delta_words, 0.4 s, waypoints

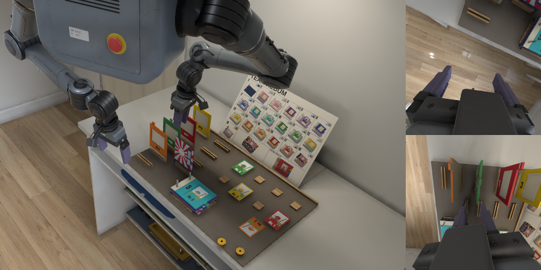R -10 873 1228, -10 99 7, 53 0 85, 30. L -218 888 1048, 9 99 15, 83 0 -56, 94. Base. Camera 1053, 5 60 80, 100 -8 0

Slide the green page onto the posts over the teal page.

R left 16 down 37 away 29 tipaway 5 cw 15 tipleft 7 L right 0 B500500500
